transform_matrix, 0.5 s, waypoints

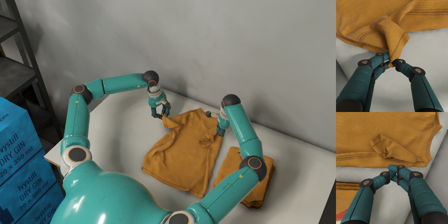R 659 -33 85, 16 24 -96, 86 43 26, 0, tips 0 0 142, 12 0 145, -12 0 144. L 603 251 62, 11 -11 -99, -97 21 -14, 0, tips 0 5 146, 12 -7 146, -12 -6 148. Camera -362 -589 1327, 55 46 -70, 60 -80 -5
right matrix: -0.476 0.864 0.164 0.659 0.868 0.432 0.243 -0.033 0.139 0.259 -0.956 0.085; gripper: 0.000; thumb: 0.000 0.000 0.142; index: 0.012 0.000 0.145; middle: -0.012 0.000 0.144
left matrix: -0.224 -0.968 0.115 0.603 -0.971 0.212 -0.107 0.251 0.079 -0.135 -0.988 0.062; gripper: 0.000; thumb: 0.000 0.005 0.146; index: 0.012 -0.007 0.146; middle: -0.012 -0.006 0.148

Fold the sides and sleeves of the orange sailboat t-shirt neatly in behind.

right matrix: -0.508 0.848 0.151 0.661 0.851 0.468 0.239 -0.034 0.132 0.250 -0.959 0.086; thumb: 0.000 -0.006 0.143; index: 0.012 0.005 0.147; middle: -0.012 0.006 0.146
left matrix: -0.228 -0.967 0.116 0.605 -0.971 0.216 -0.106 0.252 0.078 -0.137 -0.988 0.063; gripper: 0.001; thumb: 0.000 -0.025 0.126; index: 0.012 0.016 0.134; middle: -0.012 0.020 0.133
